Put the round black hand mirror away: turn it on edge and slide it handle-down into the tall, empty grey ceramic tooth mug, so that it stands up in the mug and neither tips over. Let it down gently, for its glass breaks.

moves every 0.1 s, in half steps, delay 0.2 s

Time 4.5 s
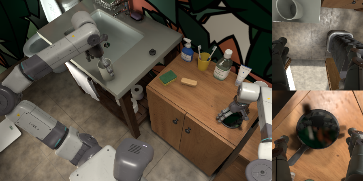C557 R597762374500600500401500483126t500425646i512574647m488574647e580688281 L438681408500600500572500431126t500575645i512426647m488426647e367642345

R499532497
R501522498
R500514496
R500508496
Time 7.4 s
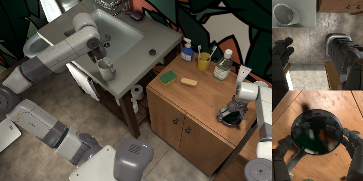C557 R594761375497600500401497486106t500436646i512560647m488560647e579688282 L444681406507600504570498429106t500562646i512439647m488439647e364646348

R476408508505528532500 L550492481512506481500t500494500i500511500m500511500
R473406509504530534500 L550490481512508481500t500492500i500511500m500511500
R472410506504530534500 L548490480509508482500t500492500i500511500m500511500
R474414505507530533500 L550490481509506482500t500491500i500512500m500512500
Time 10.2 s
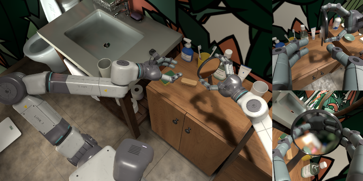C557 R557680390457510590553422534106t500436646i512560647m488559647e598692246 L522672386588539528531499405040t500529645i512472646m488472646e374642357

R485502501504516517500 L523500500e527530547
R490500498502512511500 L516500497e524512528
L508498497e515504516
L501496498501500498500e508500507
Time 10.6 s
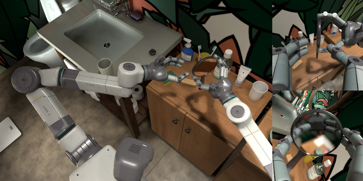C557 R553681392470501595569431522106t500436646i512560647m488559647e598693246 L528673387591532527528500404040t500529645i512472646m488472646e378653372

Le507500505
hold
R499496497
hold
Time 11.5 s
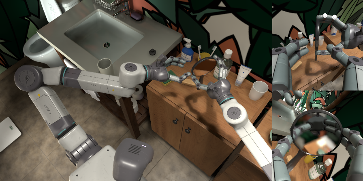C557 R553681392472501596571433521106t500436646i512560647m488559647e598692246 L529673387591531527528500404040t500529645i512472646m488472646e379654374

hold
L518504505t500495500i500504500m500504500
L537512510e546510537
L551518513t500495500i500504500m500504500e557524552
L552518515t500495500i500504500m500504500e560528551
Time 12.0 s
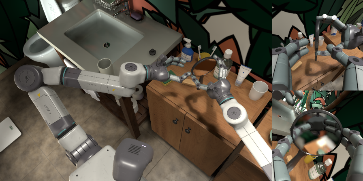C557 R553681392472501596571433521106t500436646i512560647m488559647e598692246 L531673388591531527528500404038t500528645i512473646m488473646e381653374

L543512512t500495500i500504500m500504500e550522538
L526506504t500495500i500504500m500504500e536516524
L513502501t500495500i500504500m500504500
L503496499498500499500t500495500i500504500m500504500
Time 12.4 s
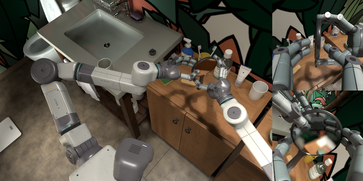C557 R553681392472501596571433521106t500436646i512560647m488559647e598692246 L541678391591531527528500404026t500521645i512478646m488478646e392658384

Lt500495500i500504500m500504500
Lt500495500i500504500m500504500
L499498497t500495500i500504500m500504500
Lt500501500i500504500m500504500
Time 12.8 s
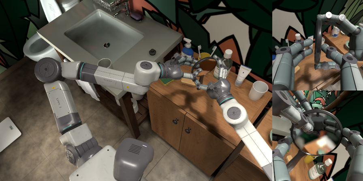C557 R553681392472500596571433521106t500436646i512560647m488559647e598692246 L543678392591531527528499404016t500515645i512482646m488482646e394659385

Lt500501500i500504500m500504500
Li500504500m500504500
Li500504500m500505500
Lt500498499i500501500m500501500
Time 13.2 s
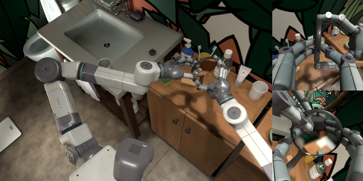C557 R553681392472501596571433521106t500436646i512560647m488559647e598692246 L543678392591531527528499404011t500514646i512486646m488486646e394659385

Lt500491497i500504498m500505498
Lt500484493i500510496m500510496
Rt500524502 Lt500480491i500514494m500514494
Lt500482491
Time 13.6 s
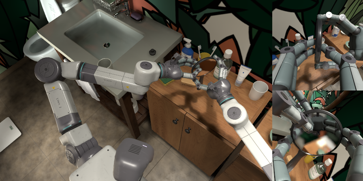C557 R553681392472501596571433521106t500436646i512560647m488559647e598692246 L543678392591531527528499404008t500513645i512488646m488488647e393659385

Rt500518502i500485501m500486501 Lt500482491i500515493m500515493
Rt500506501i500495501m500495501
Rt500499500i500501500m500501500 Li500515494
Ri500502500m500502500
Rt500499500i500502500m500502500
Rt500499500i500503500m500503500
Rt500496500i500506500m500507500
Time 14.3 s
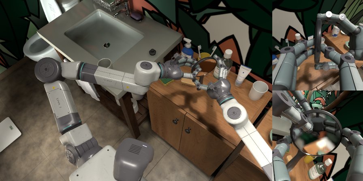C557 R553681392472500596571433521111t500433645i512561647m488561647e598692246 L543678392591531527528499404006t500512645i512488646m488489646e394659385

Rt500494501i500510500m500510500
Ri500510500m500510500
Rt500496500
hold
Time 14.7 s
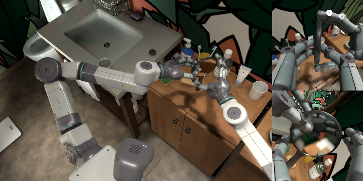C557 R553681392472500596571433521125t500427646i512570647m488570647e598692246 L543678392591531527528499404006t500512645i512488646m488489646e394659385

hold
R500498496
R503498480
R508496462 L496496499
R512494451 L482490502e489518507
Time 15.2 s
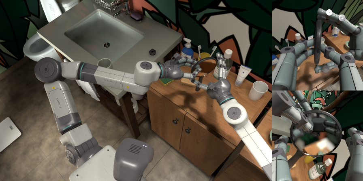C557 R553681391472501596571433521126t500424645i512574647m488574647e598692246 L543678392591531527528499404006t500512645i512488646m488489646e394659385

R512496447 L462484509503498499500e470532506
R510496452 L438480522501494498500e450536496
R508498462 L420476530500492500500e435540486
R505496474e503520482 L406472535500492500500
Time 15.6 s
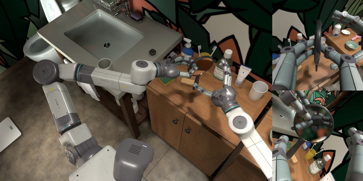C557 R556681382472500596571433521126t500424645i512574647m488574647e600693237 L538677393591531528529500404006t500512645i512489646m488489646e390662385

R505498482e502520490 L395470539500490500500
Re501510498 L390470542500490500500
L390474542502490501500
L393476539501492503500
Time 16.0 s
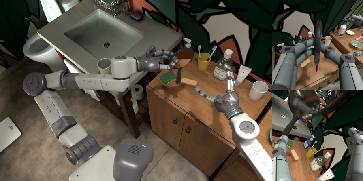C557 R557681377472501596571433521126t500424645i512574647m488574647e601695231 L517671402589530534536499407006t500512645i512489647m488489646e373676381

L391476540499490502500
L389476539500490500500
L388478541500490500500
L390480542500490500500
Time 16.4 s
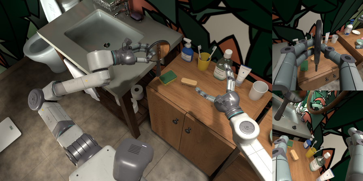C557 R557681377472501596571433521126t500424645i512574647m488574647e601695231 L494667410587531539541499409006t500512645i512488647m488489646e365701378

L390482542500490500500
L387486543501490503500
L387488543501490503500e504542484
L386490542500490500500e502536484
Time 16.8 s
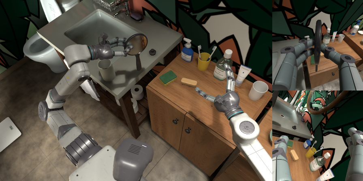C557 R557681377472501596571433521126t500424645i512574647m488574647e601695231 L470664419584530544547499411006t500512645i512489647m488489646e366722375

R500496496 L389492539500490500500
L388496541500488500500t500483492i500516493
L395498541500490500500
L403502536499490502500
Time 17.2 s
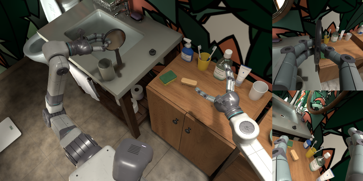C557 R557681377472501596571433521126t500424645i512574647m488574647e601695231 L446663429581531550553500415006t500512645i512488647m488489646e367731372

L418502529499492502500
L436500521502494501500
L456500513502496501500
L479500505500496500500
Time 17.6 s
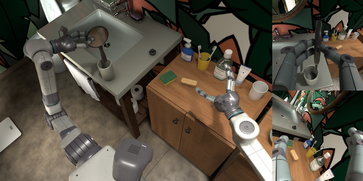C557 R557681377472501596571433521126t500424645i512574647m488574647e601695231 L426665436578531554557500418006t500512645i512489646m488489646e368735371

hold
hold
hold
hold
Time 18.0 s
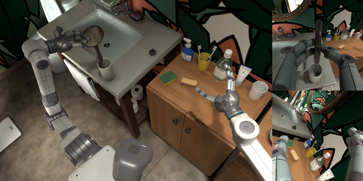C557 R557681377472501596571433521126t500424645i512574647m488574647e601695231 L422665438577531556559500419006t500512645i512489646m488489646e368736370

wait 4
L508502501
L512512507
L507530511496500494500
L495546513491500490500
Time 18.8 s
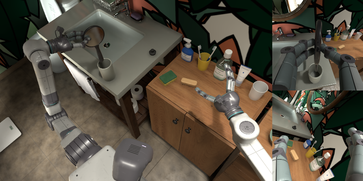C557 R557681377472501596571433521126t500424645i512574647m488574647e601695231 L423666439577531556559500419006t500512645i512489646m488489646e368736370

L486558514488500487500
L482562513486500486500e514548469
L482564513486498486500e512546468
L483560511486498486500
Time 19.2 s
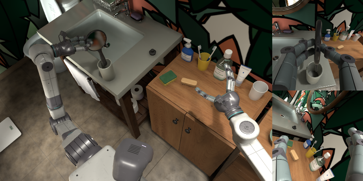C557 R557681377472501596571433521126t500424645i512574647m488574647e601695231 L422677442579529554559489420006t500512645i512489646m488489646e371744367

L485562511486500486500
L486560510486500486500
L486556508487500489500
L487546506491500490500
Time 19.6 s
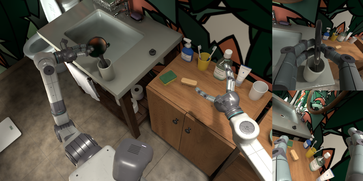C557 R557681377472501596571433521126t500424645i512574647m488574647e601695231 L418692445582526552557475422006t500512645i512489646m488489646e374754360

L490532503494500493500
L496522500495500496500
L498508499
hold
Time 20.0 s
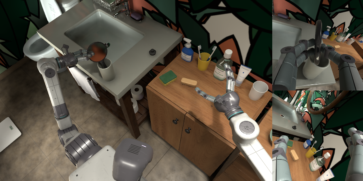C557 R557681377472501596571433521126t500424645i512574647m488574647e601695231 L416701447583524550556466424006t500512645i512489646m488489646e378760356

hold
hold
L500496496i500516492m500514494
L500500496
L499502497501498498500
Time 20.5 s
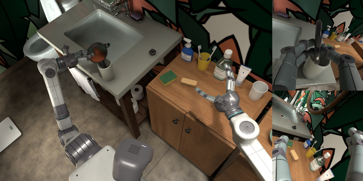C557 R557681377472501596571433521126t500424645i512574647m488574647e601695231 L416703447583525550555465424006t500512645i512489646m488489646e378760355

L501502498
L501502496
L500504496
L499504497
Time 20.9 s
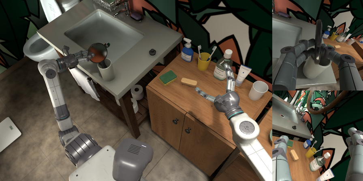C557 R557681377472501596571433521126t500424645i512574647m488574647e601695231 L416704447583524551556465425006t500512645i512489646m488489646e378761354

L500496496
L501494496
hold
hold
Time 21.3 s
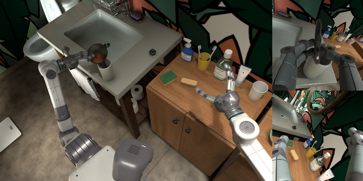C557 R557681377472500596571433521126t500424645i512574647m488574647e601695231 L416705447583524551556465425006t500512645i512489646m488489646e379762354

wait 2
Lt500485493i500515493m500513495
Lt500493497i500507497m500506498
Lt500501500i500499500m500499500
hold
